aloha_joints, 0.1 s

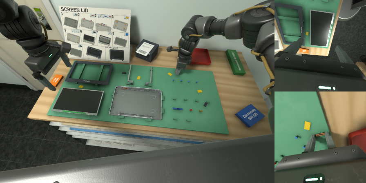R joints 91 27 -125 68 -58 14 -113, 614 -322 25, 0 0 -100, 92 -38 0, 34. L joints 123 33 -123 117 -65 19 -120, 476 249 234, 0 0 -100, -94 34 0, 110. Torso joints 805. Base. Head -7 58. Camera 119 -9 627, 53 -7 -85, -13 -99 0
[2.152, 0.572, -2.154, 2.040, -1.135, 0.325, -2.094, 1.00, 1.597, 0.465, -2.186, 1.188, -1.005, 0.238, -1.965, 0.31, 0.805, 0.000, 0.000, 0.000, -0.126, 1.007]

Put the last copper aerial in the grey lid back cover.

[2.152, 0.571, -2.154, 2.040, -1.135, 0.325, -2.094, 1.00, 1.596, 0.464, -2.187, 1.185, -1.005, 0.240, -1.966, 0.22, 0.805, 0.000, 0.000, 0.000, -0.123, 1.007]
